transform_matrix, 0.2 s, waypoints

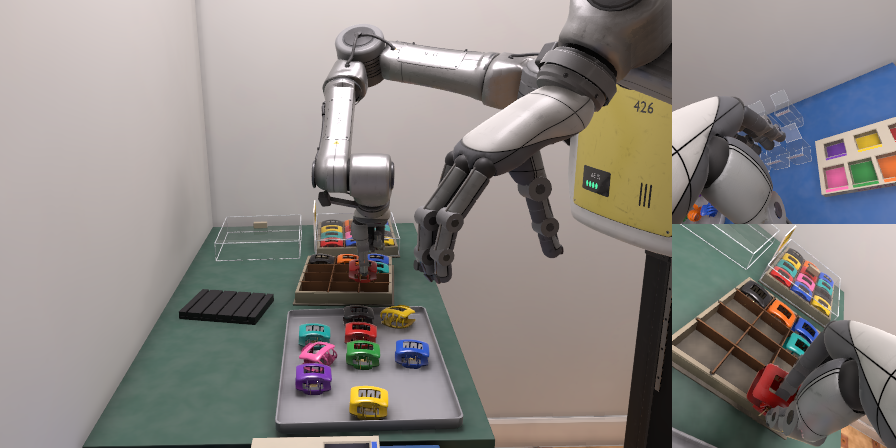R 410 -360 92, 2 4 -100, -40 -92 -4, 0, tips 17 40 134, 18 62 136, 7 48 68, -11 47 60. L 567 318 365, 0 0 -100, -100 0 0, 104, tips 9 10 133, 25 -112 135, 7 -113 135, -11 -113 131. Base. Camera 887 803 566, -32 -90 -29, -94 34 -2
right matrix: 0.916 -0.401 0.022 0.410 -0.401 -0.915 0.037 -0.360 0.006 -0.043 -0.999 0.092; gripper: 0.000; thumb: 0.017 0.040 0.134; index: 0.018 0.062 0.136; middle: 0.007 0.048 0.068; ring: -0.011 0.047 0.060
left matrix: 0.000 -1.000 -0.002 0.567 -1.000 0.000 -0.003 0.318 0.003 0.002 -1.000 0.365; gripper: 0.104; thumb: 0.009 0.010 0.133; index: 0.025 -0.112 0.135; middle: 0.007 -0.113 0.135; ring: -0.011 -0.113 0.131
base: 0.000 0.000 0.000

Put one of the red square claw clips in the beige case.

right matrix: 0.916 -0.401 0.022 0.402 -0.402 -0.915 0.028 -0.427 0.009 -0.034 -0.999 0.090; thumb: 0.018 0.051 0.130; index: 0.019 0.050 0.132
left matrix: 0.000 -1.000 -0.002 0.567 -1.000 0.000 -0.001 0.318 0.001 0.002 -1.000 0.365
